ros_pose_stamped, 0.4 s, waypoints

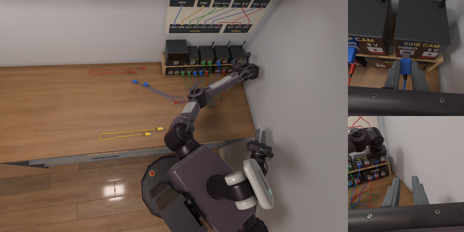R 489 0 260, 83 56 -9, 56 -83 0, 20. L 746 412 162, 36 61 -71, 86 -50 0, 19. Base. Camera -116 165 1149, 29 19 -94, 79 -60 12
right_pose: {position: {x: 0.4890, y: 0.0001, z: 0.2595}, orientation: {x: -0.704, y: -0.216, z: -0.647, w: 0.195}}
right_gripper: {position: 0.0202}
left_pose: {position: {x: 0.7465, y: 0.4117, z: 0.1621}, orientation: {x: -0.800, y: -0.461, z: -0.333, w: 0.190}}
left_gripper: {position: 0.0187}
base: {forward: 0.0000, left: 0.0000, turn_left: 0.000}

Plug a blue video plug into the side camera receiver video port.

right_pose: {position: {x: 0.4892, y: 0.0007, z: 0.2594}, orientation: {x: -0.707, y: -0.213, z: -0.646, w: 0.193}}
left_pose: {position: {x: 0.7537, y: 0.4218, z: 0.1631}, orientation: {x: -0.800, y: -0.461, z: -0.333, w: 0.190}}
left_gripper: {position: 0.0000}
base: {forward: -0.0004, left: 0.0002, turn_left: 0.000}
